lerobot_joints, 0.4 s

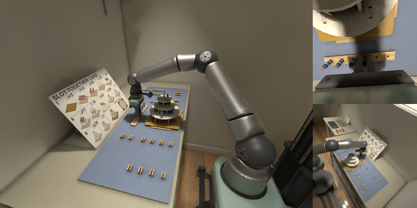R joints 60 49 56 85 -42 69 4, 564 -257 29, 0 0 -100, 3 100 0, 11. Torso joints 421. Base. Camera 275 419 518, 22 -84 -50, -97 -23 -3
{"j1.pos": 59.9, "j2.pos": 48.7, "j3.pos": 55.7, "j4.pos": 84.7, "j5.pos": -41.7, "j6.pos": 68.9, "j7.pos": 3.7, "grip.pos": 10, "t1.pos": 420.9, "forward.pos": 0.0, "left.pos": 0.0, "turn_left.pos": 0.0}

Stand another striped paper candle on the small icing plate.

{"j1.pos": 63.4, "j2.pos": 44.0, "j3.pos": 58.6, "j4.pos": 84.9, "j5.pos": -38.3, "j6.pos": 72.8, "j7.pos": 1.2, "grip.pos": 1, "t1.pos": 420.8, "forward.pos": 0.0, "left.pos": 0.0, "turn_left.pos": 0.0}
